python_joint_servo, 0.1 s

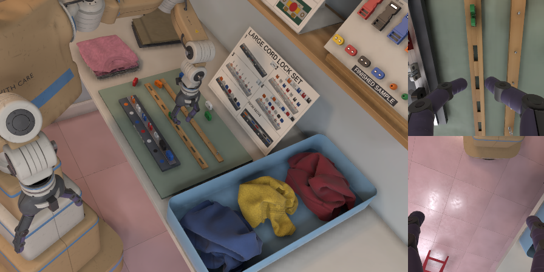R joints 121 11 -102 92 -83 29 79, 388 -129 350, 0 0 -100, 0 100 0, 126, tips 0 -74 146, 0 74 147. L joints 69 83 -98 104 -62 -7 -1, 247 503 83, -1 -3 -100, 35 94 -4, 22, tips 0 19 146, 0 -19 146. Torso joints 560. Base. Camera 812 -316 1153, -33 57 -75, 77 63 14
right.servo_j([2.106, 0.200, -1.784, 1.599, -1.456, 0.509, 1.374])
right.gripper.move(0.126)
right.move_thumb(0.000, -0.074, 0.146)
right.move_index(0.000, 0.074, 0.147)
left.servo_j([1.200, 1.441, -1.703, 1.812, -1.085, -0.129, -0.024])
left.gripper.move(0.022)
left.move_thumb(0.000, 0.019, 0.146)
left.move_index(0.000, -0.019, 0.146)
torso.move(0.560)
base.move(0.000, 0.000, 0.000)

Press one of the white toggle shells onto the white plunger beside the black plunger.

right.servo_j([2.105, 0.200, -1.784, 1.599, -1.456, 0.509, 1.373])
left.servo_j([1.182, 1.490, -1.695, 1.640, -1.053, -0.045, -0.236])
